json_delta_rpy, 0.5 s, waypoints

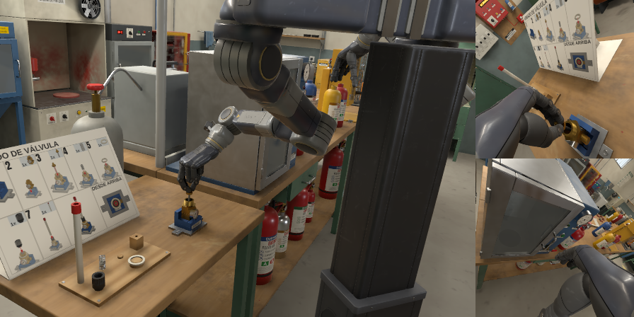R 498 -320 454, 0 0 -100, 100 0 0, 96, tips 15 -12 123, 21 106 124, 4 106 125, -13 107 122, -28 104 102. L 445 209 133, -5 7 -100, 17 -98 -7, 0, tips 16 -40 124, 24 -52 125, 7 -56 125, -10 -42 58, -22 -41 53. Base. Camera -598 495 596, 88 -36 -32, -36 -93 8

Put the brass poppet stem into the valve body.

{"right": {"position": {"x": 0.1, "y": -0.2, "z": -0.3}}, "left": {"position": {"x": -0.1, "y": -0.2, "z": -28.1}, "rotation": {"roll": -0.1, "pitch": -0.1, "yaw": 0.0}, "thumb": {"thumb_x": -0.3, "thumb_y": -5.5, "thumb_z": -1.7}, "index": {"index_x": -0.9, "index_y": 1.1, "index_z": 0.0}, "middle": {"middle_x": -0.3, "middle_y": 4.6, "middle_z": -1.9}, "ring": {"ring_x": -0.1, "ring_y": -0.3, "ring_z": 0.3}, "little": {"little_x": 0.2, "little_y": 0.0, "little_z": -0.1}}}
